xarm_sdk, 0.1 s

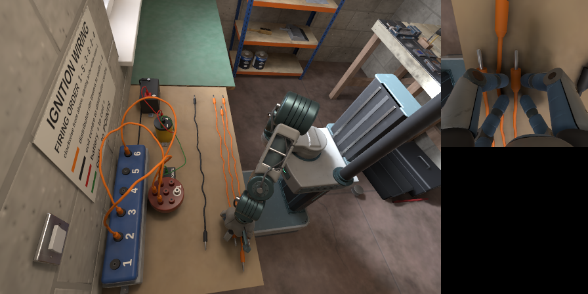R 434 296 840, -1 0 -100, 69 -72 -1, 33, tips 0 -26 158, 27 0 157, 0 26 157, -26 0 157. Base. Camera 638 479 1715, -20 -53 -83, -98 15 14
arm.set_servo_cartesian([434.4, 296.3, 840.2, -179.6, 0.1, 43.8])
arm.set_gripper_position(177)
arm.move_thumb(0.0, -26.1, 157.7)
arm.move_index(26.8, 0.0, 157.3)
arm.move_middle(0.0, 26.4, 157.2)
arm.move_ring(-26.1, 0.0, 157.3)
base.move(0.0, 0.0, 0.0)

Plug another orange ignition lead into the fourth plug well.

arm.set_servo_cartesian([434.3, 299.6, 837.9, -179.6, 0.0, 43.8])
arm.set_gripper_position(179)
arm.move_thumb(0.0, -26.8, 157.8)
arm.move_index(26.7, 0.0, 157.4)
arm.move_middle(0.0, 27.2, 157.3)
arm.move_ring(-25.9, 0.0, 157.3)
